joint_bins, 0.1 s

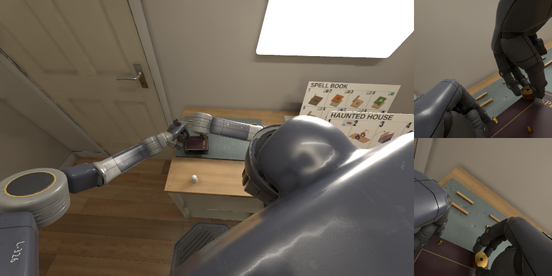R joints 73 58 -97 112 20 -94 85, 443 -335 71, 0 1 -100, 65 -76 0, 17, tips 8 32 123, 27 62 126, 5 66 126, -10 40 62, -22 40 56. L joints -14 77 -118 49 47 6 65, 511 -283 55, 1 -49 -87, -50 75 -43, 0, tips 21 -44 80, 18 -48 125, 6 -44 75, -10 -40 66, -22 -39 60. Torso joints 573. Base. Head -41 52. Camera 91 -51 628, 46 -41 -79, -66 -75 0

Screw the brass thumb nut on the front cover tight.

127 128 128 128 128 127 129 7 128 127 128 129 129 128 128 128 128 128 128 127 127 128 127 128 128 128 128 128 128 128 1 128 128 128 128 128 128 128 128 128 128 128 128 128 128 128 128 128 128 128 128 128
